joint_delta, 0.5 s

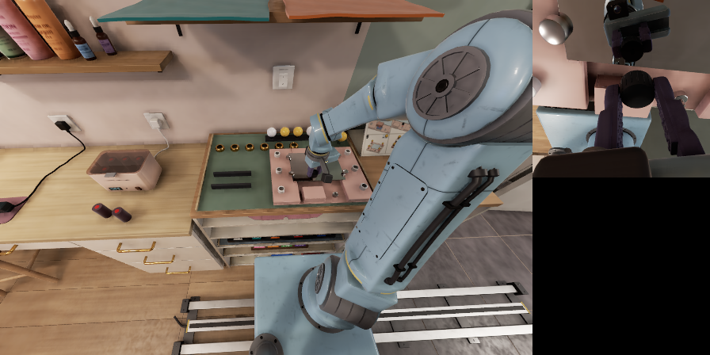R joints 24 11 28 128 -20 48 -23, 412 5 90, 0 1 -100, 32 -95 -1, 27. Torso joints 435. Base. Camera 15 181 576, 62 -3 -79, -4 -100 0

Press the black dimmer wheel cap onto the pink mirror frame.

R579466425590549426538474
